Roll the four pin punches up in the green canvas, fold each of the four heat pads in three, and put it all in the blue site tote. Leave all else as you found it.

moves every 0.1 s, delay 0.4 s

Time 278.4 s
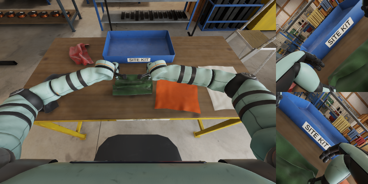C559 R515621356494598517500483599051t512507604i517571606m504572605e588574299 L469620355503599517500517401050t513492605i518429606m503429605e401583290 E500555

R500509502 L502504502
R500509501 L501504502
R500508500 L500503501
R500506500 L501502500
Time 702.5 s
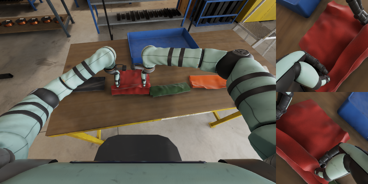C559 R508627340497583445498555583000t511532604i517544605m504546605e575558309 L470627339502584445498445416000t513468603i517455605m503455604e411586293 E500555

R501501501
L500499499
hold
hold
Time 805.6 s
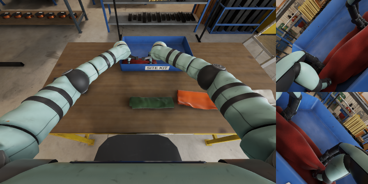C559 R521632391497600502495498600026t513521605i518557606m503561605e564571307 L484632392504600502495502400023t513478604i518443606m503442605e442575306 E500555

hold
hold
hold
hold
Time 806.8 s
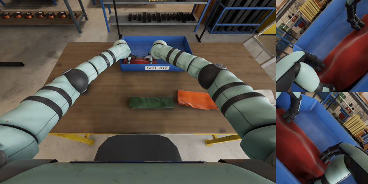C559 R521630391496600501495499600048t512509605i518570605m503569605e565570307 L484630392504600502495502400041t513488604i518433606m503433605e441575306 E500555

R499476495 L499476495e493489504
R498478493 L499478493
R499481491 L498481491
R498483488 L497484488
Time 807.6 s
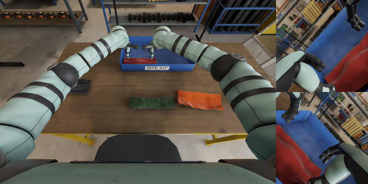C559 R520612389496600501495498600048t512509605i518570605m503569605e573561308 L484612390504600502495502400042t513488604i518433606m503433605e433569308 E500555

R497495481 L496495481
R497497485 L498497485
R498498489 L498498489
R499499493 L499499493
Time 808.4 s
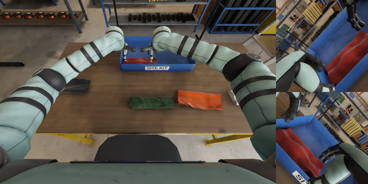C559 R518606376496600502495498600048t512509605i518570605m503569605e581560307 L481606377504600502495502400042t513488604i518433606m503433605e421573304 E500555

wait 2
B499504500
B496511499
B494519498
B492527497
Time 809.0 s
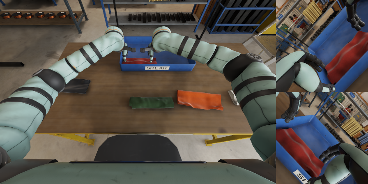C559 R518606375496600501495499600048t512509605i518570605m503569605e581560306 L481606376504600502495502400042t513488604i518433606m503433605e421573304 E500555

B489535497
B487542496
B485547495
B484552495
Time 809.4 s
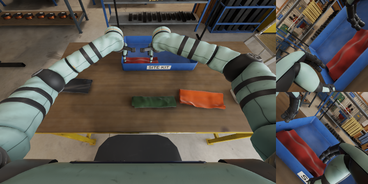C559 R517606375496600501495499600048t512509605i518570605m503569605e581560307 L480606376503600502495502400042t513488604i518433606m503433605e420573304 E500555

B483557495
B481561495
B480563494
B480565494
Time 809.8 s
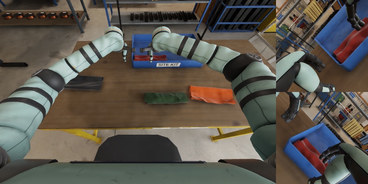C559 R517606375496600501495499600048t512509605i518570605m503569605e584560307 L481606376503600502495502400042t513488604i518433606m503433605e423573305 E500555

B480566494
B480565494
B480563494
B481561494
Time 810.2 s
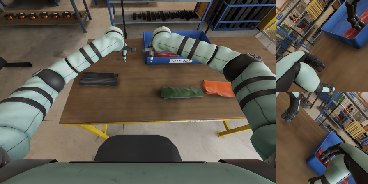C559 R518606375496600501495499600048t512509605i518570605m503569605e585560308 L481606376504600502495502400042t513488604i518433606m503433605e424573305 E500555

B482558495
B484553495
B485548496
B487542496
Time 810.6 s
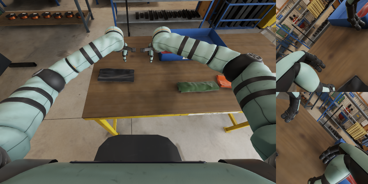C559 R518606375496600501495499600048t512509605i518570605m503569605e585560308 L481606376504600502495502400042t513488604i518433606m503433605e425573305 E500555

B489536496
B491529497
B493521498
B496513499
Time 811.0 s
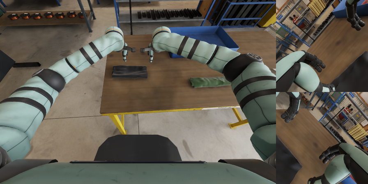C559 R518606375496600501495499600048t512509605i518570605m503569605e584560308 L481606376504600502495502400042t513488604i518433606m503433605e424573305 E500555

hold
hold
hold
hold
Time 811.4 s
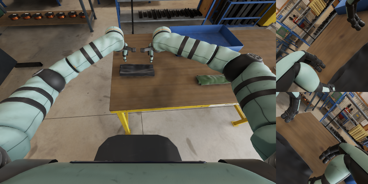C559 R518606375496600501495499600048t512509605i518570605m503569605e583560307 L482606376504600502495502400042t513488604i518433606m503433605e423573305 E500555

hold
hold
hold
hold
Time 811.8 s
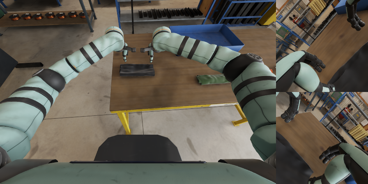C559 R518606375496600501495499600048t512509605i518570605m503569605e581560306 L481606376503600502495502400042t513488604i518433606m503433605e420573304 E500555

hold
R498504501t500497500i500503500m500504500 L500504501500501500500t500503500i500497500m500497500
R494510503500499500500t500494500i500506500m500507500 L499510502t500508500i500492500m500492500
R490517505500498500500 L498517503500502499500t500509500i500491500m500491500
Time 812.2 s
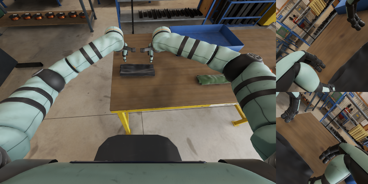C559 R518606375496600501495499600048t512509605i518570605m503569605e582560307 L481606376504600502495502400042t513488604i518433606m503433605e421573304 E500555

R489521507500498500500 L498521504
R491523506500498500500 L499523503501501500500m500497500
R493524503 L500524502501501500500
R495525502 L500525501
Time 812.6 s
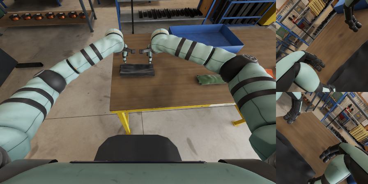C559 R516610377496600501494499600055t512505605i518573605m503574605e579561307 L481610377504600501493502400050t513492604i518429606m503429605e421574304 E500555

R496524501 L500524500
R497521500 L499521499
R498518500 L499518499
R499514500 L500514499
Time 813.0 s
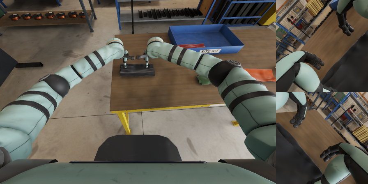C559 R512621379496600500492500600060t512503605i518576605m503576605e573567307 L481621379504600502491502400060t513497604i518424606m503424605e423578302 E500555

R500509499 L500509499
R500504498 L500504498
L500500498
hold
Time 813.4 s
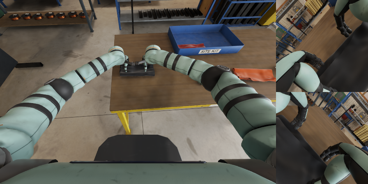C559 R511631380496600500492499600060t512503605i518576605m503576605e568572306 L480631379504600502491502400060t513497604i518424606m503424605e425582301 E500555

hold
hold
R500499499 L500499499
R500501499 L500501499
R500502498 L500502499
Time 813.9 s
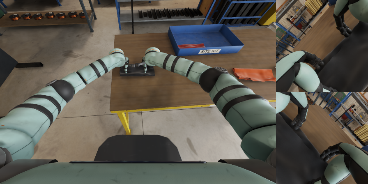C559 R511633380496600500492499600060t512503605i518576605m503576605e567573305 L480633379504600502491502400060t513497604i518424606m503424605e426583300 E500555

R500501498 L500502499
R500501499 L501502499
R500502499 L501502498
R500502499 L500502498
L500502499
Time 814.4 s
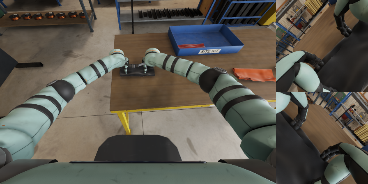C559 R511634380496600500492499600060t512503605i518576605m503576605e567574305 L480634379504600502491502400060t513497604i518424606m503424605e426583300 E500555

R501502499t501500500 L500503500
hold
Rt502500499
Rm501499500
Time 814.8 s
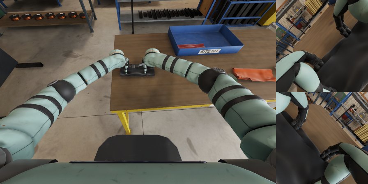C559 R511635381496600500492499600060t512503605i518576605m503576605e566574306 L480635380504600502491502400059t512496604i518424606m503424605e426584301 E500555

hold
Lm501500500
Rt501502501m500499500 Lt501498501m501501500
Rt500507501i500495500m500495500 Lt500493501i500504500m500505500
Lt500494500
R500502500i500495500m500495500 Lt500495500m500505500
Ri500495500m500495500 Li500504500m500505500
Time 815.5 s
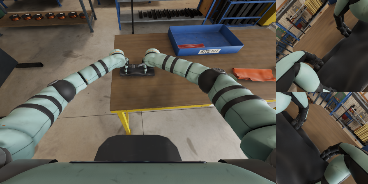C559 R511635381496600500492499600060t513503604i518576605m504576605e566574306 L480635380504600502491502400060t512497604i518424606m503424605e427583301 E500555

Ri500495500m500495500 Lt500495500i500504500m500505500
Rt501501500i500495500m500495500 Li500504500m500505500
Ri500495500m500495500 Lt500494500i500505500m500505500
Ri500495500m500495500 Li500505500m500505500
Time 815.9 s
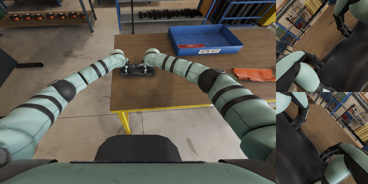C559 R511635381496600500492500600054t512505604i518571605m504572605e566574306 L480635380504600501491502400055t512496604i518428606m504428605e427583301 E500555

Ri500495500m500495500 Lt501494500i500505500m500505500
Ri500495500m500495500 Lt501494500i500505500m500505500
Ri500495500m500495500 Lt501494500i500506500m500505500
Ri500495500m500495500 Lt500494500i500506500m500505500
Ri500494500m500495500 Lt500493500i500506499m500505500
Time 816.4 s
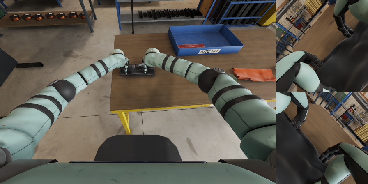C559 R511635381496600500492500600050t512504604i517565605m504566605e566574306 L480635380504600502491502400048t512495604i518434606m504434605e427583301 E500555

R500503499i500494500m500495500 Li500506499m500505500
Ri500494500m500495500 Li500506499m500505500
Ri500494499m500495500 Lt501493500i500504500m500505500
R501502499i500494499m499495500 Li500503500m500505500
